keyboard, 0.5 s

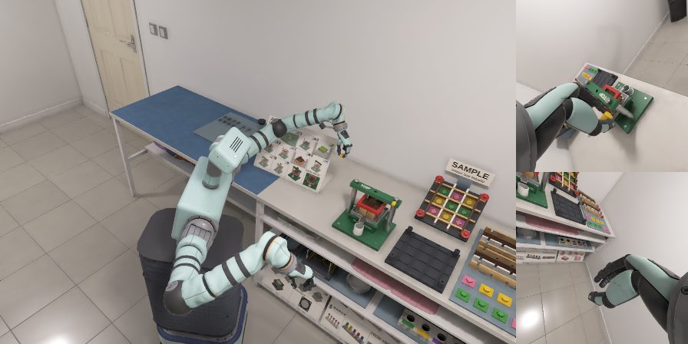R 154 929 654, -1 100 0, 100 1 -6, 17, tips 13 24 105, 20 54 105, 5 54 105. L 414 934 1364, -4 100 -3, -60 0 80, 5, tips 13 -26 104, 13 -50 105, 6 -37 53. Base. Camera 1240, 2 61 79, 100 -3 0

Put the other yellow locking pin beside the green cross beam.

R> a2 r2 w3 L> a2 w3 x5 thumb 1 -1 0 index 0 -1 1 middle 0 -1 -1 B 18 -21 -2.1
